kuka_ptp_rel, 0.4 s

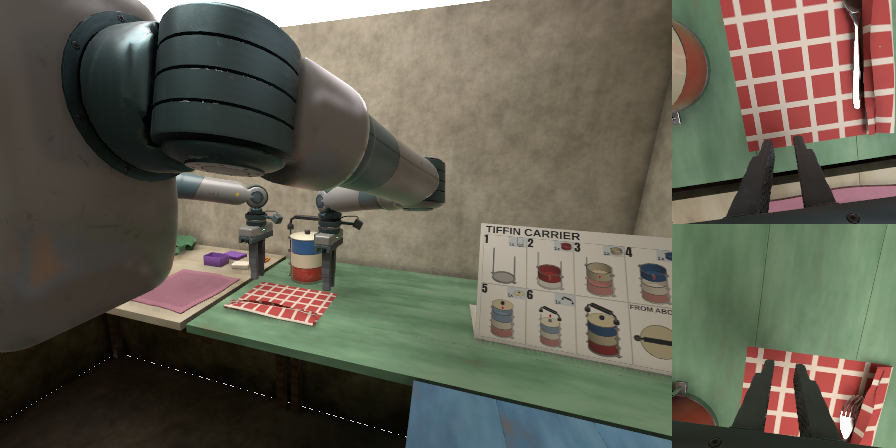R joints 77 23 -94 77 82 -79 -34, 674 -129 53, -4 0 -100, -100 3 4, 25. L joints 75 22 -91 75 -100 81 -37, 680 121 53, -3 0 -100, -100 2 3, 25. Torso joints 745. Base. Camera -157 -401 437, 93 28 -22, 29 -96 2

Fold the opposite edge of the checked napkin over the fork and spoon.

R: PTP_REL {A1 -0.07, A2 -0.04, A3 0.11, A4 -0.19, A5 -0.28, A6 0.12, A7 -0.07}
L: PTP_REL {A1 -0.01, A2 0.04, A3 0.05, A4 0.10, A5 -0.14, A6 -0.20, A7 0.06}
